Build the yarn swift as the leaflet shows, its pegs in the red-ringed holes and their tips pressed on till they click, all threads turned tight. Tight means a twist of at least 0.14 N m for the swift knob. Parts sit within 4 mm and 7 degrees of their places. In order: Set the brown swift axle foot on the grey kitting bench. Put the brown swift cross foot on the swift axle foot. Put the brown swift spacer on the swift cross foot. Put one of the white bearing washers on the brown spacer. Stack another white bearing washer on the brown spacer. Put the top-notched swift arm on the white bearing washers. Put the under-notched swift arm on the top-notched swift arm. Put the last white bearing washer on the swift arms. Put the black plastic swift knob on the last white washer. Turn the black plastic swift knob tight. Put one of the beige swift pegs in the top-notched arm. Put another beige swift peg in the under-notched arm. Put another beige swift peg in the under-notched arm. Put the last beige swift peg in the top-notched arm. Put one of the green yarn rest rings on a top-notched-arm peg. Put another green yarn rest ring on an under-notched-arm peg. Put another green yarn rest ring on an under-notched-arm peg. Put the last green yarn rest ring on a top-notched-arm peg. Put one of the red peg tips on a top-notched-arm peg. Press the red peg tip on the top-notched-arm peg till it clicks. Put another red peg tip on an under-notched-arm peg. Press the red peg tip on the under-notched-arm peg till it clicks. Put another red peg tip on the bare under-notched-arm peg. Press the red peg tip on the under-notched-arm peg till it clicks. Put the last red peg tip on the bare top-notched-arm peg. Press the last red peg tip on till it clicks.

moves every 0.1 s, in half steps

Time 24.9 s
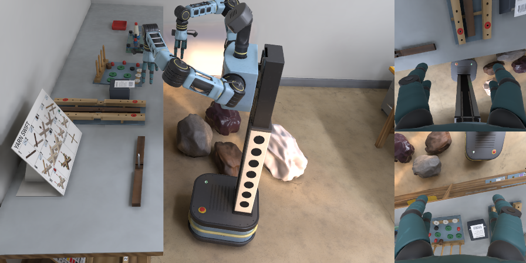C538 R492731731500600500489500401111t519434631i519566631m481566631r481434631e558676769 L458723647500600500511500599112t519566631i519434631m481434631r481566631e493681580

R502498498 L502500498
R502494498 L502494498
R502480498e498480500 L502480498e500482502
R502462498e498462500 L502462498e500464500
R502444498e498446498 L503444496e500448502
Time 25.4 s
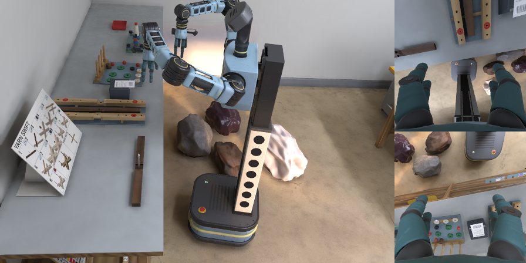C538 R492728731500600500489500401111t519434631i519566631m481566631r481434631e558673769 L458720647500600500511500599112t519566631i519434631m481434631r481566631e493679580

R503434496e498440498 L503434496e502444502
R503436496e496442497 L503436496e500444502
R503440496e496442497 L502440498e500444502
R502448498e496444499 L502448498e498448502
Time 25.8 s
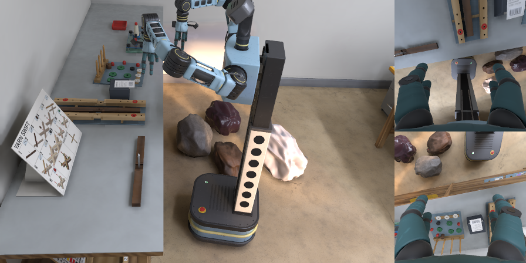C538 R492718731500600500489500401111t519434631i519566631m481566631r481434631e558664769 L459710647500600500511500599112t519566631i519434631m481434631r481566631e493669580

R502460498e496450501 L502460498e498454500
hold
hold
hold
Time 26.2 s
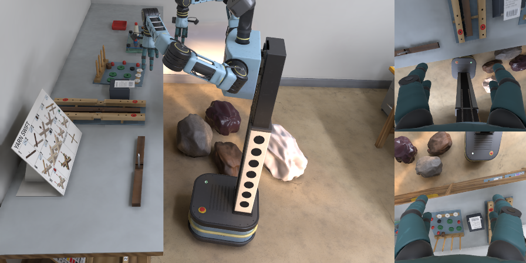C538 R492713731500600500489500401111t519434631i519566631m481566631r481434631e558658769 L459705647500600500511500599112t519566631i519434631m481434631r481566631e493663580

hold
L504494470501494504500
L506490438500486508500
L509484402501478515500
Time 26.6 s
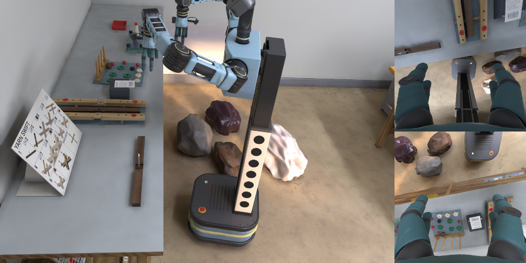C538 R492713732500600500489500401111t519434631i519566631m481566631r481434631e558658769 L459705644498600500508500600112t519566631i519434631m481434631r481566631e494663576

L512480380501472516500
L514478368500470518500
L515478364498468518500
L515478362498468518500e569512398
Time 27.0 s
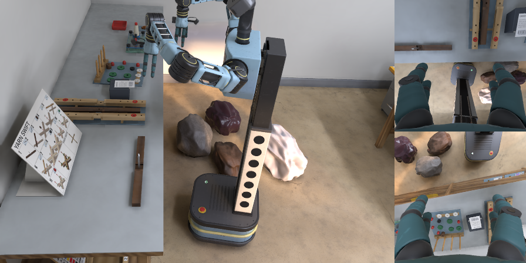C538 R492713731500600500489500401111t519434631i519566631m481566631r481434631e558658769 L460702623488599500492499600112t519566631i519434631m481434631r481566631e502664558

L513478362498466518500
L513478362498466518500
L513478362498466518500
L513478362498468520500
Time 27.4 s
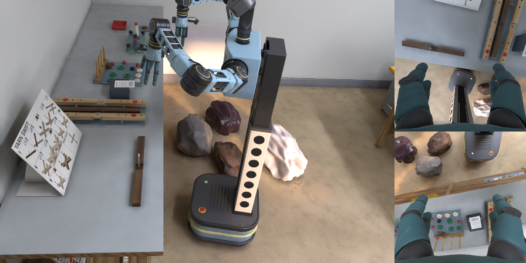C538 R492713731500600500489500401111t519434631i519566631m481566631r481434631e558658769 L461698601477597497473497596112t519566631i519434631m481434631r481566631e514668542

L513478362498468520500
L513478362498466520500
L513478364498466518500
L513478364498466518500
